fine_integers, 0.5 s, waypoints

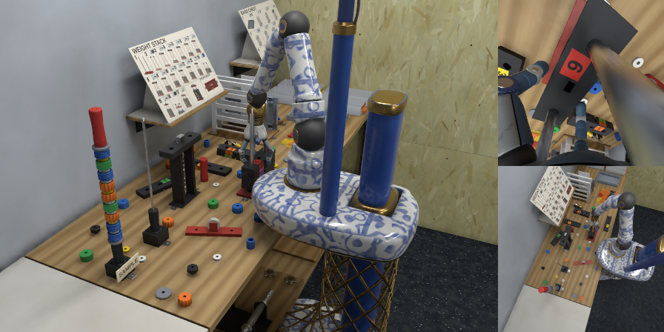R 339 -167 120, 3 2 -100, 100 3 3, 78, tips 0 -58 146, 32 22 146, -38 22 146. Base. Camera -392 1320 955, 40 -79 -46, -89 -45 0
33922,-16702,11979,21812,22518,482,7785,0,-5794,14623,3236,2194,14581,-3779,2201,14585,0,0,0

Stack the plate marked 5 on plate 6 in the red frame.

33947,-16697,12008,21801,22520,486,8654,0,-5176,14621,4449,2604,14580,-4373,2524,14643,3,-1,1
